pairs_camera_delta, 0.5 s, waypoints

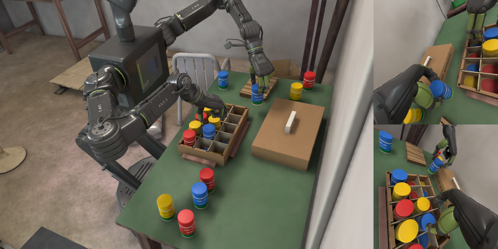R 93 -20 1106, 13 76 64, 93 -31 19, 56, tips 15 11 125, 24 82 126, 7 82 126, -10 40 66, -22 39 60. L 281 -145 1196, 11 76 64, -33 -59 74, 40, tips 15 -18 124, 24 -73 125, 7 -73 125, -9 -40 58, -21 -40 53. Base. Camera 821, -10 -76 -65

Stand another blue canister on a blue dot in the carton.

R: position x=-32 y=+73 z=-91 rotation rx=+0.1 ry=-1.7 rz=-1.2 thumb thumb_x=+0 thumb_y=+0 thumb_z=+0 index index_x=+0 index_y=+0 index_z=+0 middle middle_x=+0 middle_y=+1 middle_z=+0 ring ring_x=+0 ring_y=+0 ring_z=+0 little little_x=+1 little_y=+0 little_z=+0 | L: position x=-85 y=+20 z=-82 rotation rx=+0.0 ry=-0.3 rz=-0.3 grip=-14 thumb thumb_x=+2 thumb_y=-17 thumb_z=-3 index index_x=-1 index_y=+9 index_z=-2 middle middle_x=+0 middle_y=+9 middle_z=-3 ring ring_x=-1 ring_y=-3 ring_z=-3 little little_x=+0 little_y=-2 little_z=-3 | base forward=+0 left=+0 turn_left=+0.0
